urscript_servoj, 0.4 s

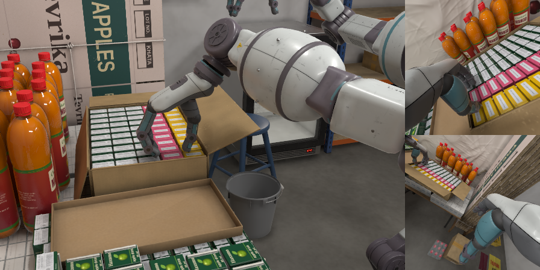R joints -25 79 107 119 96 -98 19, 451 -559 427, 0 0 -100, 100 0 0, 119, tips 21 -14 152, 30 130 154, 6 130 155. L joints 128 25 -84 96 57 -83 71, 839 -48 223, 4 0 -100, -100 1 -4, 50, tips 21 -23 153, 34 -94 154, 9 -94 155. Torso joints 314. Base. Camera 992 775 622, -24 -88 -41, -96 26 0
servoj([-0.4378, 1.3781, 1.8637, 2.0812, 1.6789, -1.7160, 0.3288]) # right
rq_move(0) # right
set_thumb([0.021, -0.014, 0.152]) # right
set_index([0.030, 0.130, 0.154]) # right
set_middle([0.006, 0.130, 0.155]) # right
servoj([2.2254, 0.4316, -1.4699, 1.6695, 0.9904, -1.4501, 1.2341]) # left
rq_move(147) # left
set_thumb([0.021, -0.023, 0.153]) # left
set_index([0.034, -0.094, 0.154]) # left
set_middle([0.009, -0.094, 0.155]) # left
set_torso([0.314])
set_base([0.000, 0.000, 0.0000])

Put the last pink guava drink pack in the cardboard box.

servoj([2.2500, 0.4260, -1.4426, 1.6571, 1.0176, -1.4775, 1.2115]) # left
rq_move(145) # left
set_index([0.034, -0.093, 0.154]) # left
set_base([0.000, 0.000, -0.0001])
